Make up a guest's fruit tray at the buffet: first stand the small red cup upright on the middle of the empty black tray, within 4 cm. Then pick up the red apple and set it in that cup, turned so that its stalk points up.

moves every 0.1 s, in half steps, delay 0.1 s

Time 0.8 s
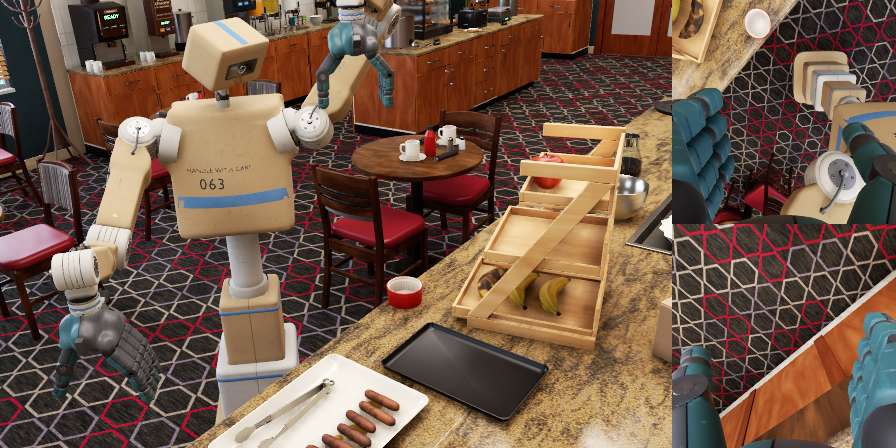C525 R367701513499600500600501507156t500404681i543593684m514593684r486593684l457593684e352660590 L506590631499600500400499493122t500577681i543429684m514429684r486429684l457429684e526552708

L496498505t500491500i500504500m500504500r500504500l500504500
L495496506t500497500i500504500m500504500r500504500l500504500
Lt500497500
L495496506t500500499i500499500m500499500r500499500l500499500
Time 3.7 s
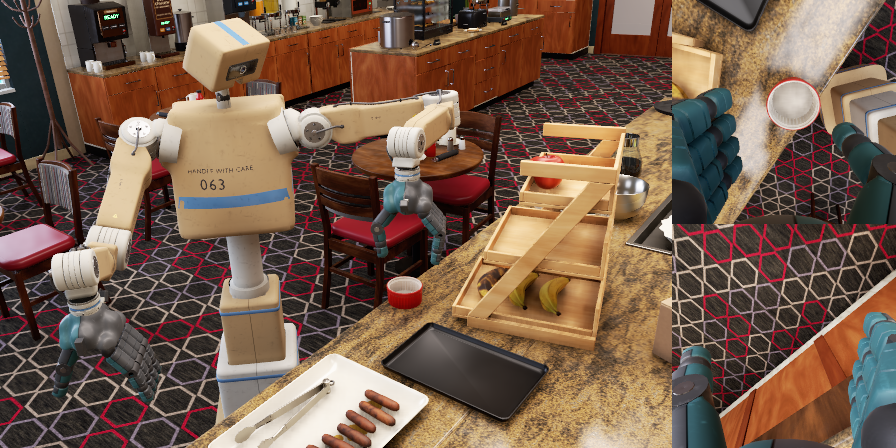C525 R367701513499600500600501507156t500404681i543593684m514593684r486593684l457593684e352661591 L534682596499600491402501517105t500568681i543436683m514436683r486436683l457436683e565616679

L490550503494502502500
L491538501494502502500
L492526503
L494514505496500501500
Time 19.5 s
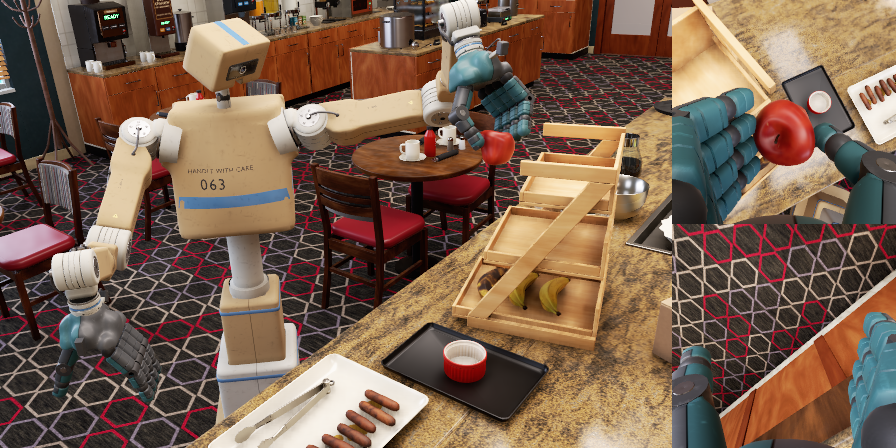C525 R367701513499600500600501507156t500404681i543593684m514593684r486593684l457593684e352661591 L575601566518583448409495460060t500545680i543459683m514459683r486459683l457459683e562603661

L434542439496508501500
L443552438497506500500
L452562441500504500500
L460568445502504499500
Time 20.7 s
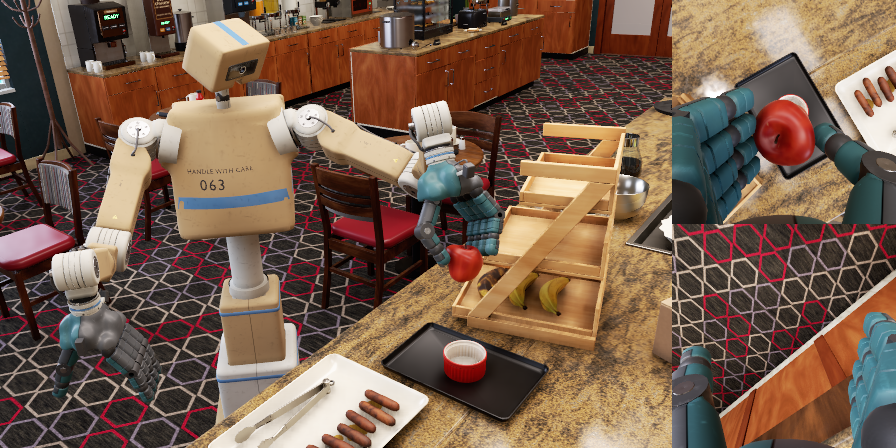C525 R367701512499600500600501507156t500404681i543593684m514593684r486593684l457593684e352661591 L555654531517590460406502466060t500545680i543459683m514459683r486459683l457459683e543643625

L504588495516498498500
L504584502515500497500
L502570506512500496500
L500552507509498499500
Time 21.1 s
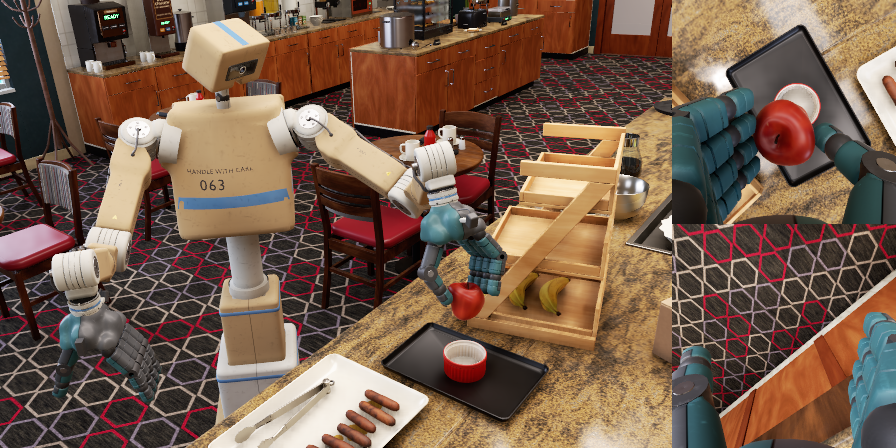C525 R367701512499600500600501507156t500404681i543593684m514593684r486593684l457593684e352661591 L556672531518594470406507466060t500545680i543459683m514459683r486459683l457459683e539649623

L497532507504498499500
L496516505
L496504505500500500500
hold
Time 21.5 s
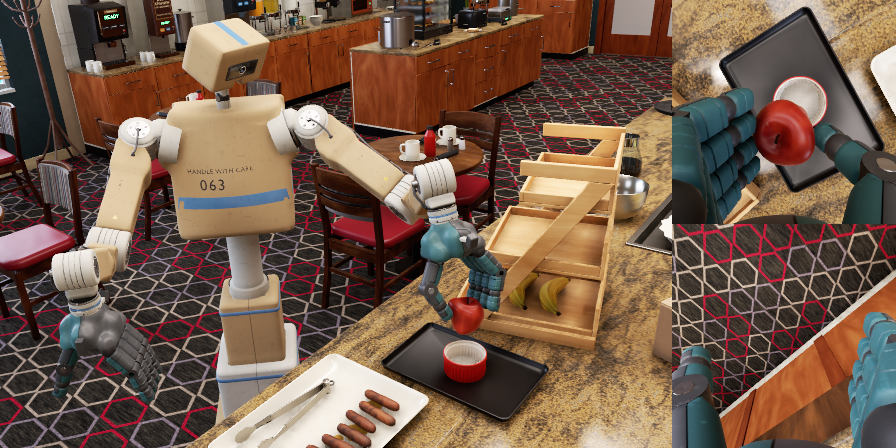C525 R367701513499600500600501507156t500404681i543593684m514593684r486593684l457593684e352661591 L556680531519594473406509466060t500545680i543459683m514459683r486459683l457459683e536654623

hold
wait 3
L498492501
hold
hold
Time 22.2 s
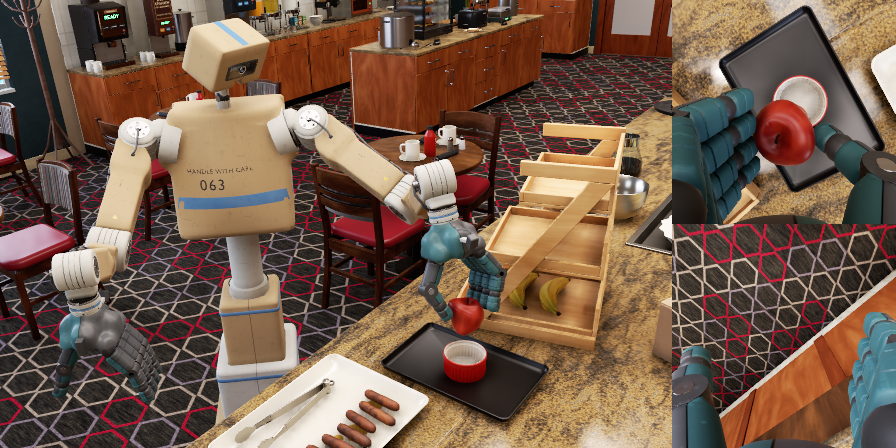C525 R367701513499600500600501507156t500404681i543593684m514593684r486593684l457593684e352661591 L556679531519594473406509466060t500545680i543459683m514459683r486459683l457459683e536653623

L498494504
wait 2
L496498498
L493504490
L490512480499500498500
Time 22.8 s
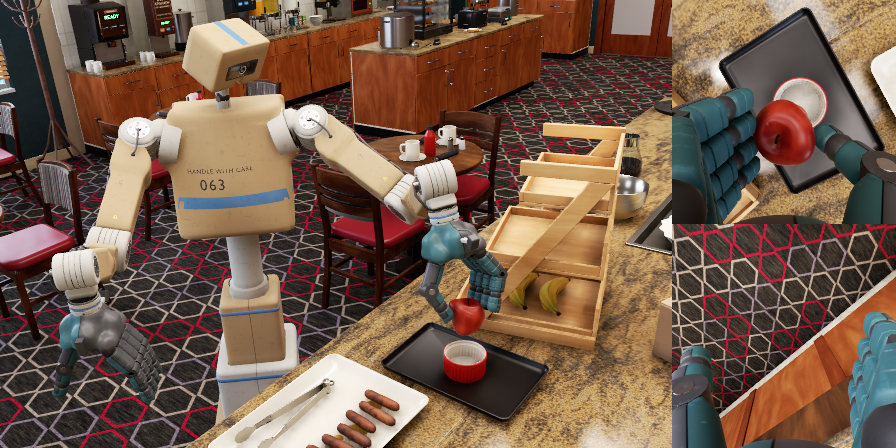C525 R367701513499600500600501507156t500404681i543593684m514593684r486593684l457593684e352661591 L556680530519594473406509466060t500545680i543459683m514459683r486459683l457459683e536653622

L488520474
L488530474499500498500
L491534477
L493534487
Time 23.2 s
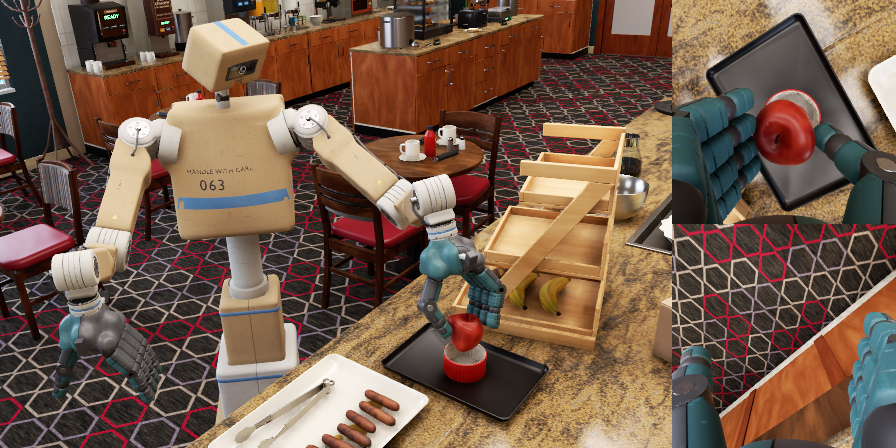C525 R367701512499600500600501507156t500404681i543593684m514593684r486593684l457593684e352661591 L554688523519594473407509466060t500545680i543459683m514459683r486459683l457459683e530655618

L496532498
L498526504
L498518504
L496510505499498498500
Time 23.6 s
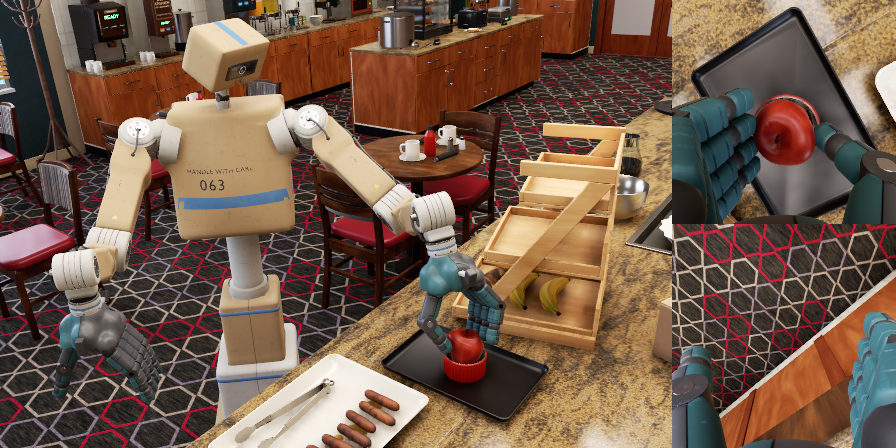C525 R367701513499600500600501507156t500404681i543593684m514593684r486593684l457593684e352661591 L554695523519594473407509466060t500545680i543459683m514459683r486459683l457459683e529658618

L497506502t500492499i500504500m500504500r500506499l500504500
L497500502t500497500i500501500m500501500r500502500l500501500
Lt500501500i500499500m500499500r500499500l500499500
Lt500501500i500499500m500499500r500499500l500499500
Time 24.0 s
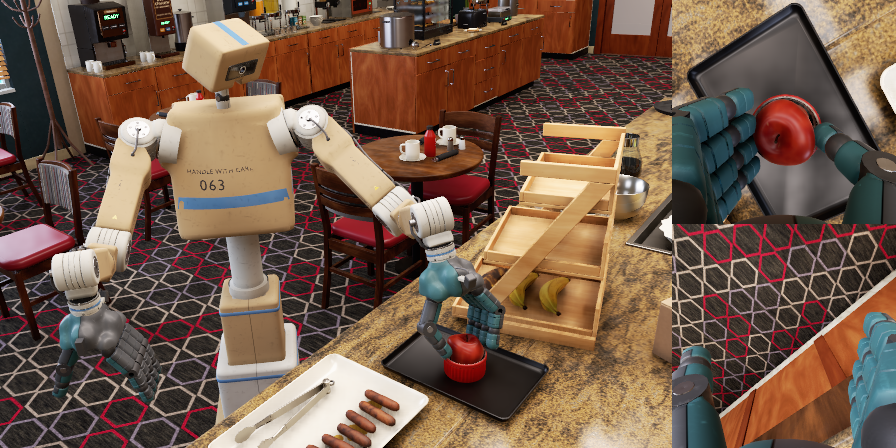C525 R367701512499600500600501507156t500404681i543593684m514593684r486593684l457593684e352661591 L554696523520594473407510465061t500545680i543459683m514459683r486459683l457459683e528659619

L498494504t500502500i500498500m500498500r500498500l500498500
Lt500503500i500497500m500497500r500497500l500497500
Lt500505500i500494500m500494500r500494500l500494500
Lt500505500
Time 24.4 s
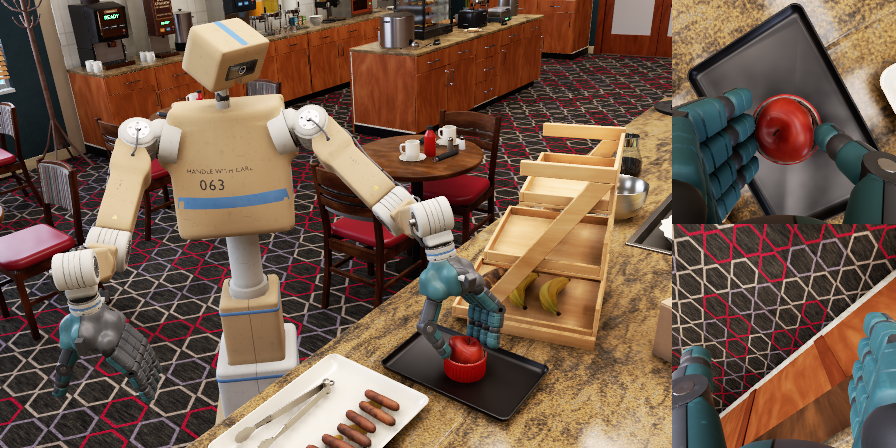C525 R367701513499600500600501507156t500404681i543593684m514593684r486593684l457593684e352661591 L554696523520594473407510465065t500547680i543457683m514457683r486457683l457457683e528659619

hold
hold
L496490505t500507500i500494500m500494500r500494500l500494500
L495482506t500512500i500488500m500488500r500488500l500488500
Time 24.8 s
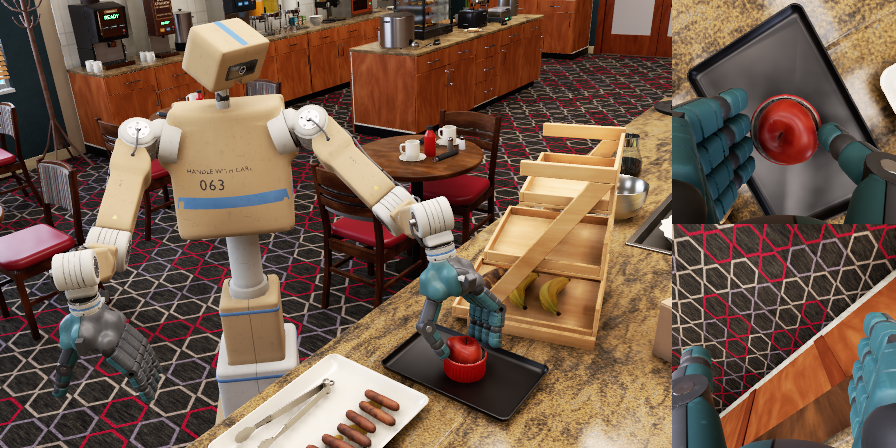C525 R367701512499600500600501507156t500404681i543593684m514593684r486593684l457593684e352661591 L554696523520594473407510465074t500551680i543452683m514452683r486452683l457452683e528659619

L494468509
L493456510
L494440509
L496428508
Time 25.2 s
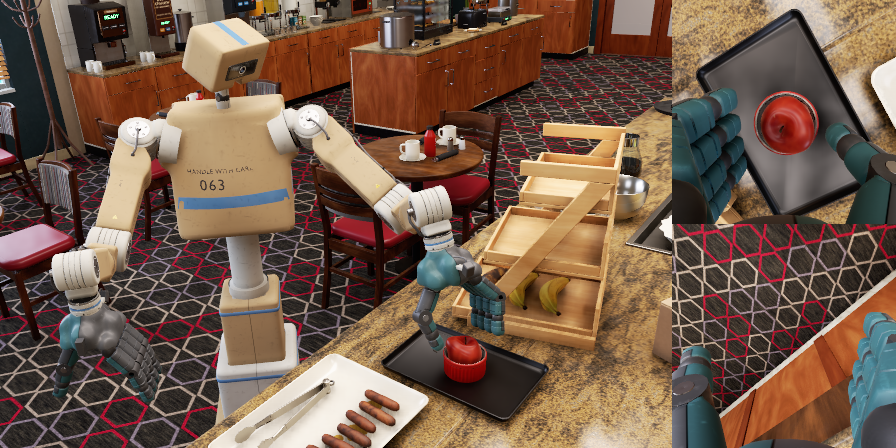C525 R367701513499600500600501507156t500404681i543593684m514593684r486593684l457593684e352661591 L553689524520594472407510465094t500561680i543441683m514441683r486441683l457441683e529658619

L498416504
L498410501
L500414500
L500424500
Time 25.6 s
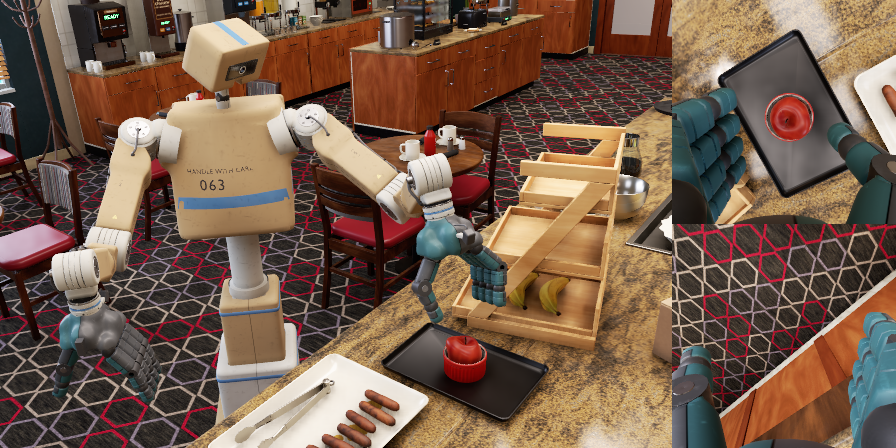C525 R367701512499600500600501507156t500404681i543593684m514593684r486593684l457593684e352661591 L554669523520594472407510465095t500562680i543441683m514441683r486441683l457441683e531646614

L500444500
L500462503
L498480504
L498492504
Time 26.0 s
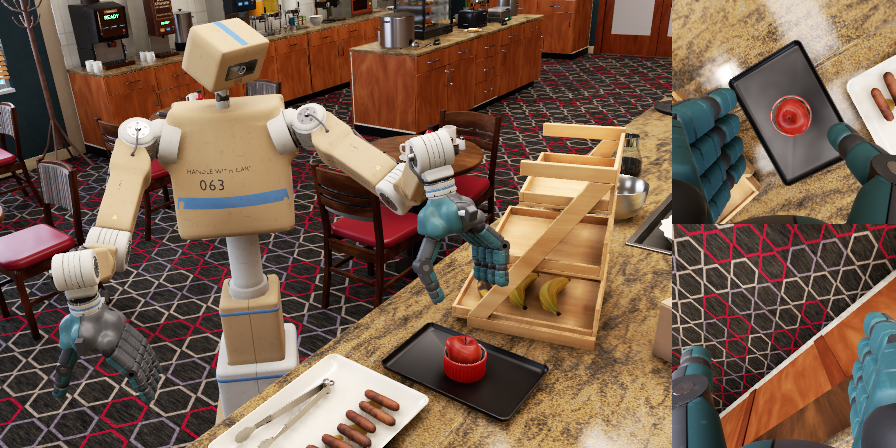C525 R367701512499600500600501507156t500404681i543593684m514593684r486593684l457593684e352661591 L554661523520594473407510465095t500562680i543441683m514441683r486441683l457441683e531641611

hold
hold
hold
hold
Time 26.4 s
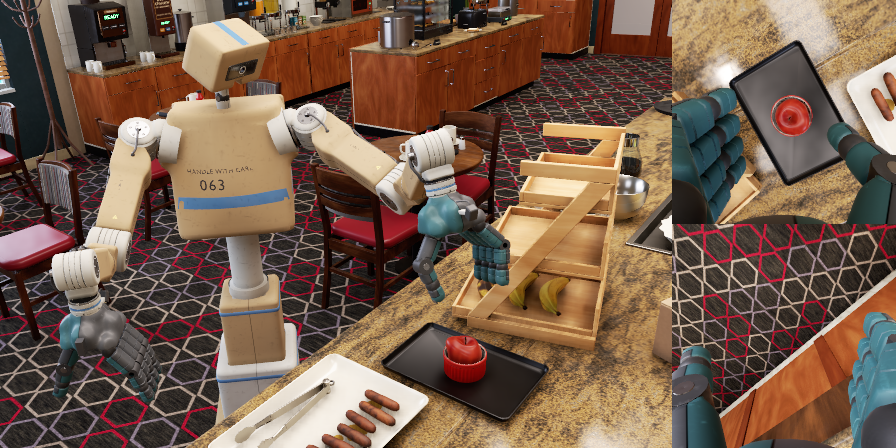C525 R367701513499600500600501507156t500404681i543593684m514593684r486593684l457593684e352661591 L554661523520594473407510465095t500562680i543441683m514441683r486441683l457441683e531641611

hold
hold
hold
hold
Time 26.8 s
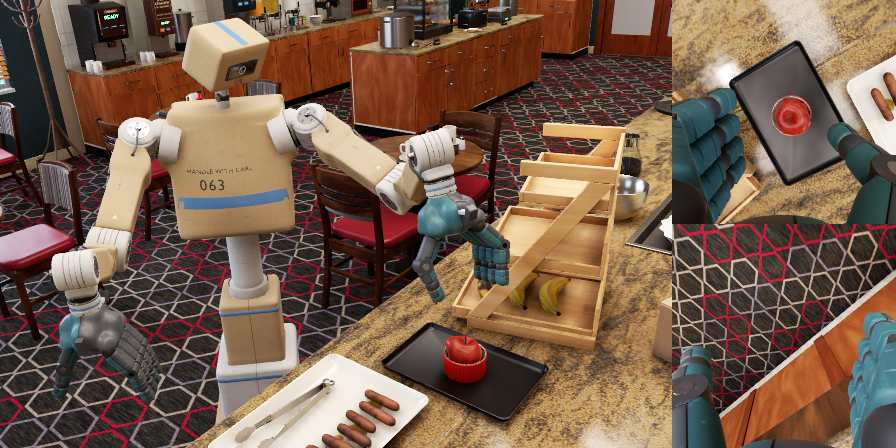C525 R367701513499600500600501507156t500404681i543593684m514593684r486593684l457593684e352661591 L554661523520594473407510465095t500562680i543441683m514441683r486441683l457441683e531641611

hold
hold
hold
hold
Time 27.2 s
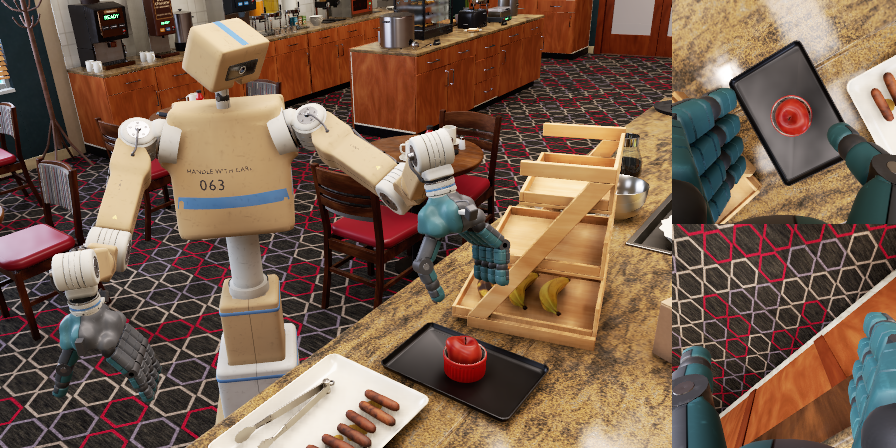C525 R367701513499600500600501507156t500404681i543593684m514593684r486593684l457593684e352661591 L554661523520594473407510465095t500562680i543441683m514441683r486441683l457441683e531641611

done
